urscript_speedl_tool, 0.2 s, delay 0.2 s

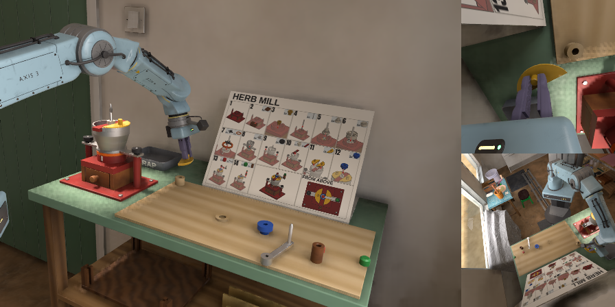R -109 353 1074, 24 96 -12, -43 0 -90, 10. Base. Camera 429, 2 30 95, 100 -7 0

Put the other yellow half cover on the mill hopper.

speedl(in_tool([-0.034, 0.158, -0.232, -0.04, -0.04, 0.09]), a=5)
rq_move(255)
set_base([0.000, 0.000, 0.00])
